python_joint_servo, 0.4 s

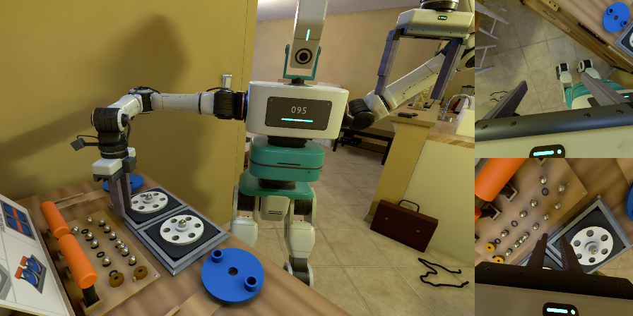R joints 104 97 -106 109 -91 90 -77, 329 -503 876, -1 1 -100, -100 1 1, 29. L joints 156 44 -105 97 143 -115 60, 294 220 1249, 0 0 -100, 0 -100 0, 128. Torso joints 326. Base. Camera 866 -182 1272, -93 0 -37, -3 100 7
right.servo_j([1.815, 1.688, -1.842, 1.903, -1.597, 1.564, -1.339])
right.gripper.move(0.029)
left.servo_j([2.731, 0.766, -1.825, 1.698, 2.493, -2.011, 1.040])
left.gripper.move(0.128)
torso.move(0.326)
base.move(0.000, 0.000, 0.000)

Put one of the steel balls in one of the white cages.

right.servo_j([1.756, 1.527, -1.860, 1.713, -1.579, 1.469, -1.334])
